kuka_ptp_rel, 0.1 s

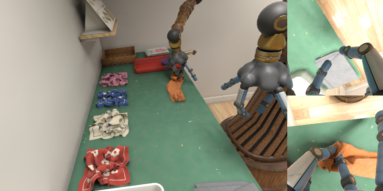R joints 36 56 -111 84 60 -80 20, 575 -147 51, -15 -12 -98, 77 61 -19, 0, tips 0 -11 181, 122 0 175, -1 9 183, -119 0 176. L joints 95 61 -99 108 60 -91 30, 502 556 239, 0 0 -100, -97 -24 0, 35, tips 0 27 179, 146 0 157, 0 -27 179, -146 0 158. Torso joints 560. Base. Camera 855 1029 644, -1 -85 -52, -99 7 -10

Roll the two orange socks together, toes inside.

R: PTP_REL {A1 -0.22, A2 0.06, A3 0.10, A4 -0.19, A5 0.23, A6 -0.25, A7 -0.23}
R: SET_index({index_x -1.8, index_y 0.0, index_z 0.4})
R: SET_ring({ring_x 0.9, ring_y 0.0, ring_z -0.1})
L: PTP_REL {A1 0.04, A2 0.01, A3 -0.01, A4 0.11, A5 -0.02, A6 -0.03, A7 0.07}
L: GRIP(34.9)
